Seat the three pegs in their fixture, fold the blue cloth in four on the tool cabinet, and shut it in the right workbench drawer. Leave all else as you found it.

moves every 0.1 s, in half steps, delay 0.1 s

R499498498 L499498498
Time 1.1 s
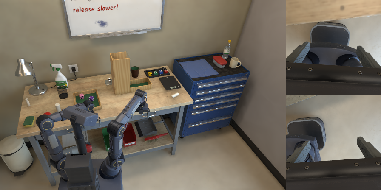C539 R501800542500600500599500511110e463757476 L407824537500600500599500511110e346760487

R499496498 L499496498
R499490498e500492500 L499492498e500492500
R499482498e497482499 L499482498e500482500
R499474498e497472499 L499474498e500472500
R499466498e499466498 L499466498e500466500
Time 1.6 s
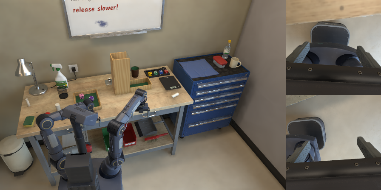C539 R502796542500600500599500511110e463754476 L407820537500600500599500511110e347756487

R499458498e500462500 L499460498e500460500
R499450498e502458499 L499452498e499458498
R498444496e504456500 L499444498e499456498
R498448496e502458499 L499448498e499458498
R499454498e500458500 L499454498e500458500
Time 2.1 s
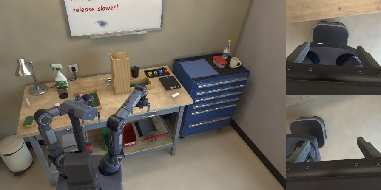C539 R501784542500600500599500511110e463743476 L407807537500600500599500511110e347745487

R499458498e500458500 L499458498e500458500
R499458498e500458500 L499456498e500458500
R499460498e500458500 L499460498e500458500
R499458498e500458500 L499460498e500458500
R499458498e500458500 L499460498e500458500
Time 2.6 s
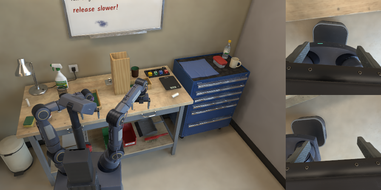C539 R501773542500600500599500511110e463732476 L407797537500600500599500511110e347734487

R499456498e500458500 L499454498e500458500
R499458498e500458500 L499456498e500458500
R499458498e500458500 L499460498e500458500
R499456498e500456500 L498458496e500456500
R499456498e499456498 L498456496e498456501
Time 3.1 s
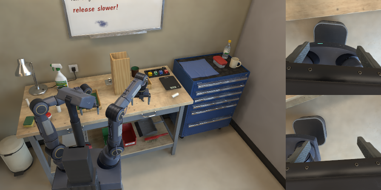C539 R502761542500600500599500511110e463720476 L407785537500600500599500511110e347723487

R498456496e499458498 L499456498e500458500
R498456496e499458498 L499458498e500458500
R499456498e500458500 L499456498e500458500
R499456498e500458500 L499456498e500458500
R499458498e498458501 L499458498e500458500
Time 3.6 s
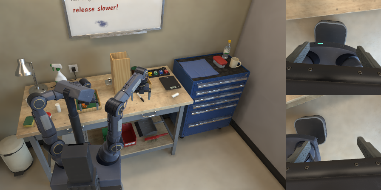C539 R502750542500600500599500511110e463709476 L407774537500600500599500511110e346711487

R499458498e498458501 L499458498e500458500
R499458498e500458500 L499458498e500458500
R498454496e500458500 L499456498e500458500
R498454496e500458500 L498456496e499458498
R499456498e500458500 L498456496e499458498
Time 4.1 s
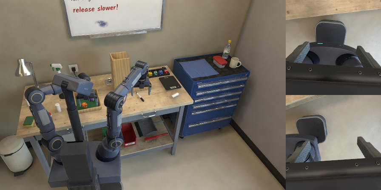C539 R502739542500600500599500511110e463698476 L407763537500600500599500511110e346700487

R499458498e500458500 L499456498e500458500
R499458498e499458498 L499458498e500458500
R498460496e499458498 L499462498e500458500
R498462496e497458499 L498462496e500458500
R499468498e497458499 L499468498e498458501
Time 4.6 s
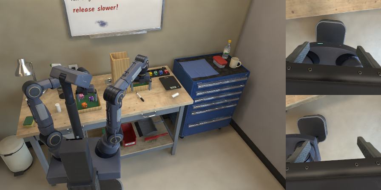C539 R502728542500600500599500511110e463687476 L407752537500600500599500511110e347689487

R499476498e497470499 L499478498e498470501
R496484497e499484498 L499486498e500484500
Re499496498
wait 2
E504500
R499498498 E524503
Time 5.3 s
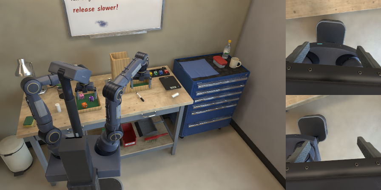C539 R501725542500600500599500511110e463682476 L407749537500600500599500511110e347685487

E555506
E588510
E608512
E611512
E592510
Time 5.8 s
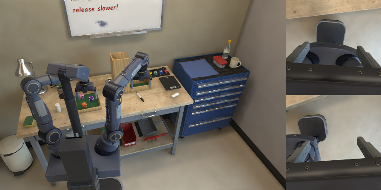C539 R501725542500600500599500511110e463682476 L407749537500600500599500511110e347685487

E558506
hold
hold
hold
hold
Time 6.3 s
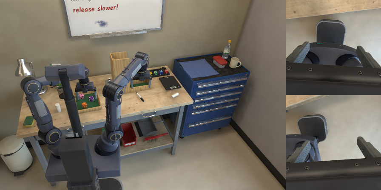C539 R501725542500600500599500511110e463682476 L407749537500600500599500511110e347685487

hold
hold
R489512492500502500500 L474504489500498500500
R476528487 L447510482
R461542482500504500500 L416516472500496500500
R453552479500506500500 L399520466500494500500
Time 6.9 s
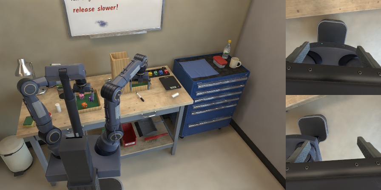C539 R497731540500600499600500509110e458682473 L397751534500600500599500513110e340685481

R451556478502508500500e445504477 L391522463500492500500
R451558478502508500500e445506477 L389522462500492500500
R451558478500506500500e453508479 L391522463500494500500
R453558479500506500500 L393522463500494500500
R455558479500506500500 L393522463500494502500
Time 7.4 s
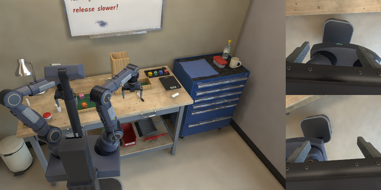C539 R483748534500600500600500502110e445684467 L365758524501600500598499520110e326689459

R453558479500506500500 L391522463500494502500
R453558479500506500500e461512480 L391522465500494502500
R455554481502506500500 L399522466500494502500
R462548485500506500500 L414518471500494502500
R474536487 L435512479
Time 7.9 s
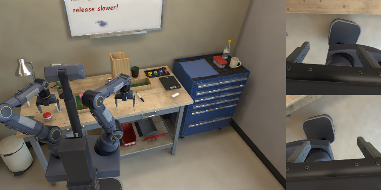C539 R472761530500600500600500497110e437687462 L341763516501600500597499524110e323696440

R487520493500502500500 L463506489500498502500
hold
hold
hold
hold
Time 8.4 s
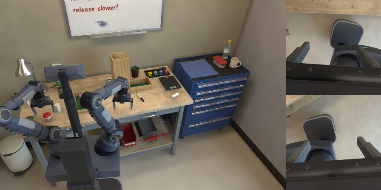C539 R471764529500600500600500496110e436687461 L336764514500600500597500525110e324696438

hold
hold
R502498498 L502498500
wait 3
L482506517504502501496
L460516537510506500489
L438526555514510501500
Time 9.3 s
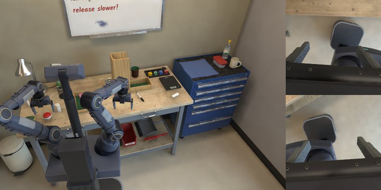C539 R471764529500600500600500496110e436688461 L332766518500600503597499523108e324695440

L426532569518512501485
L420534576520512500500
L418534578522514500493
L418534578522514502500
L418534578522514502493
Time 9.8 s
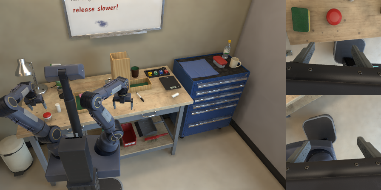C539 R471764529500600500600500496110e436688461 L312775538502598520599496511086e328689455

L418534578522514502500
L415534579522512502494
L416532577522512502500
L416532577522512502493
R500500498 L416532576522514502500
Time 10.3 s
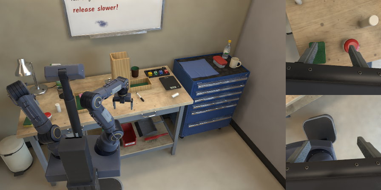C539 R471764529500600500600500496110e436688461 L290784558505593537600496498066e330689486

L416534577524514501493
L417532580524514501500
L420530576522512500493
L420530576522512502500e438572566
L423530573522512502496e438580557
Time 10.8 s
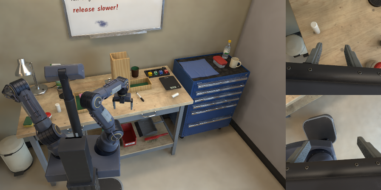C539 R470764529500600500600500496110e436687461 L267793579510584553599498485052e315705507

L439524562520512500500
L454516546516508499500
L475506526
L494500509504502501500
hold
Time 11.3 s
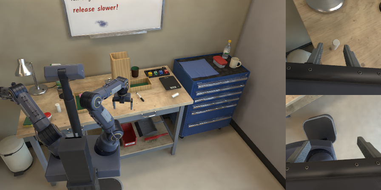C539 R470764529501600500600500496110e436688461 L256798589514578560598500478048e306717513

hold
hold
hold
L502496498
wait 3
L513518509
L521538518
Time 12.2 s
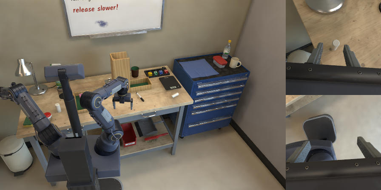C539 R470764529501600500600499496110e436688461 L257799590514578561598500478048e306718514

L520544524
L512536525
L506528522
L507522518
L504512509
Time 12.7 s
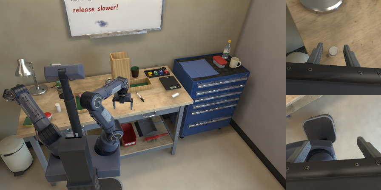C539 R470764529501600500600499496110e436688461 L260809596514578561598500478048e305724518

hold
hold
L502498498500500500460
L502498498500500500460
L502498498500500500460
hold
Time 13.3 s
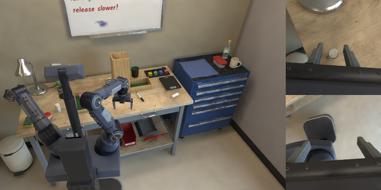C539 R470764529501600500600499496110e436688461 L260810597514578561598500478032e305724519

L502496498500500502468
hold
hold
hold
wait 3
L500480490
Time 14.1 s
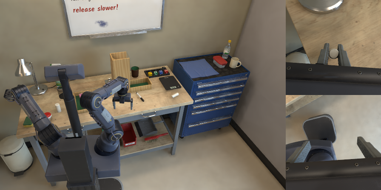C539 R470764529501600500600499496110e436688461 L260810597513579560598500478019e305724519

L498462479
L499442461498498500500
L503436443494496497500
L508442418489492496500
L515460399481488492500e534440462
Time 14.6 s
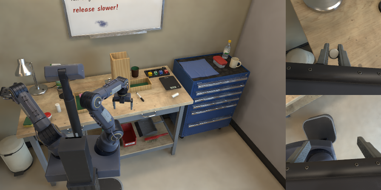C539 R470764529501600500600499496110e436688461 L260797585512581558598498482019e309712511

L522472386477486492500
L524476385475486491500
L524478385475486491500
L523478380475486491500
L523478380475486491500
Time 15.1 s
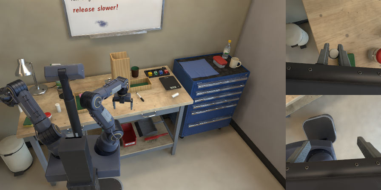C539 R470764529501600500600499496110e436688461 L266790552512591540599487498019e318698498

L525476383475486491500
L525476383473486493500
L525478383473486493500
L525476383475484491500
L525476383475484491500
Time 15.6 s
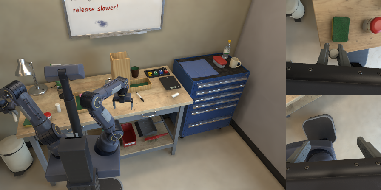C539 R470764529501600500600499496110e436687461 L271785524514596523597482514019e325690482

L521480404479488492500
L516484426485492495500
L508492459491496496500
hold
hold
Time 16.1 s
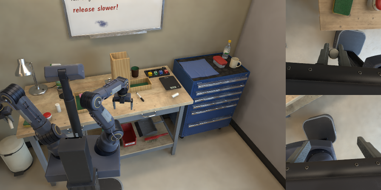C539 R470764529501600500600500496110e436687461 L274782508518598513595480522019e327688473

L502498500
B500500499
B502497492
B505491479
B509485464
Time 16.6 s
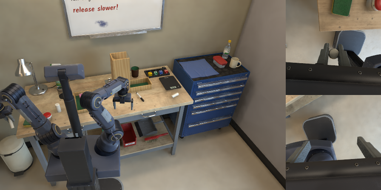C539 R473764528501600500600499493110e437687462 L276782513518598512596479519019e329688477

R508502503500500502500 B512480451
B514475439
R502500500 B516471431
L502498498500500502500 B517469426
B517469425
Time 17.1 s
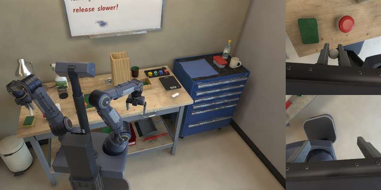C539 R501764521500600500596500471110e450687464 L305782550520598508598480497019e348688502

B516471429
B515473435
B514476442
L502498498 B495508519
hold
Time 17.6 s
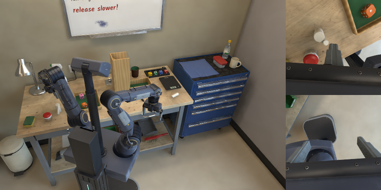C539 R524765512499600500589501455110e460687464 L337781575519598503596482480000e366688520

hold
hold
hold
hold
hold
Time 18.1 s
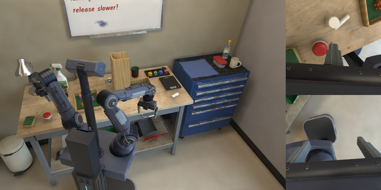C539 R514764514500600500592500460110e457687464 L324781566520598505597481486000e360688513

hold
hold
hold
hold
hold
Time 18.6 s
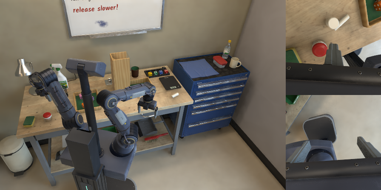C539 R514764514500600500592500460110e457687464 L323782567520598505597481486000e360688514

hold
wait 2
L513508504493510507510
L524520510486520515515
L538530519479532520500
L543536523476538525524
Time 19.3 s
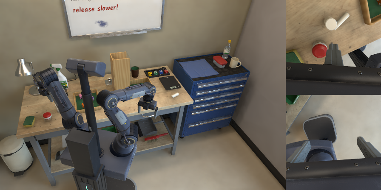C539 R514764514500600500592500460110e457687464 L329787570509599491595489470016e361688518

L545538524473542527500
L546538526473544529510
L546538528473544529500
L546536526475542527510
L546536526473542527500
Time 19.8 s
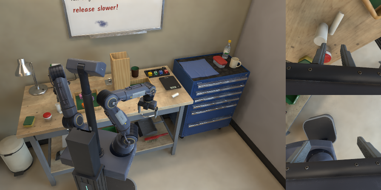C539 R514764515500600500592500460110e457687464 L340796577479593471580499440043e371692535

L544534527473542527505
L535528524478534524500
L528520519485526517500
L514510510492514510500
hold
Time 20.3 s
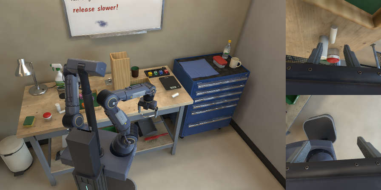C539 R514764515500600500592500460110e457687464 L348803582453581465560500420048e385699550

hold
hold
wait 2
L499500496
hold
hold
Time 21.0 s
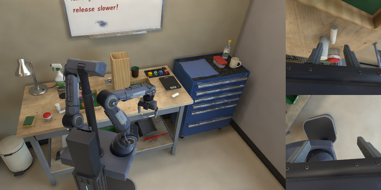C539 R514764514500600500592500460110e457687464 L348803582453581465560500420048e385699550

L499498496
hold
L500498498
L495512497
L488538490502502500500
L483554485
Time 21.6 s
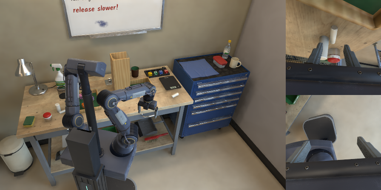C539 R514764514500600500592500460110e457687464 L347805582453581465560500420048e385700552

L483552487
L486546488
L490538490e506520523
L494524491e507514515
hold
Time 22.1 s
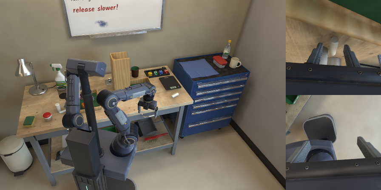C539 R514764515500600500592500460110e457687464 L343818579453581466560500420048e385706558

L499500496
L500498498
L500498498500500500460
L500498500500500500460
L502498498500500500460
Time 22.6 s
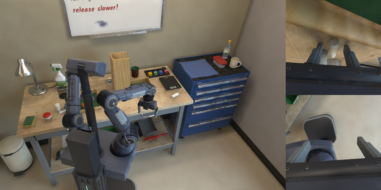C539 R514764515500600500592500460110e457687464 L343819579453581466560500420047e385706558

hold
L502498498500500500467
hold
hold
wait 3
L502478500
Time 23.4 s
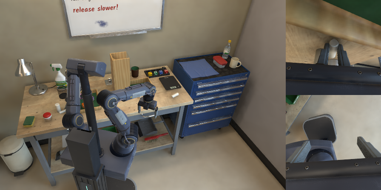C539 R514764515500600500592500460110e457687464 L343819579453581466560500420018e385706558

L507452503
L512426508
L517414513502500498500
L530416531507500493500
L543426555514498485500
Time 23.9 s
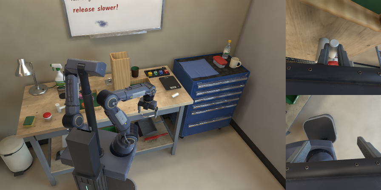C539 R514764514500600500592500460110e457687464 L347801583455584468560501420018e383697547

L557454579520496476500
L567480597527496469500
L570494603530498466500
L573494609532498464500
L571494607532496464500
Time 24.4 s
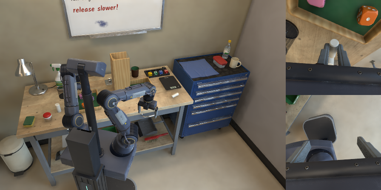C539 R514764515500600500592500460110e457687464 L362794605478596485562502421018e380698548

L573494607532496466500
L573494611532496464500
L573492609532496464500
L571490609532496466500e494530534
L573490609532496466500e494534536
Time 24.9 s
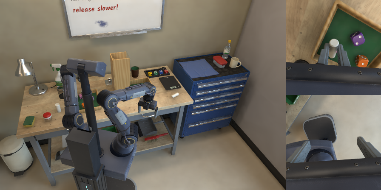C539 R514764515500600500592500460110e457687464 L381793634510599512566503425018e377704556

L575490608532496464500e491542540
L573488609534496463500
L571486609534496463500
L571486609532496464500
L571486609532496464500
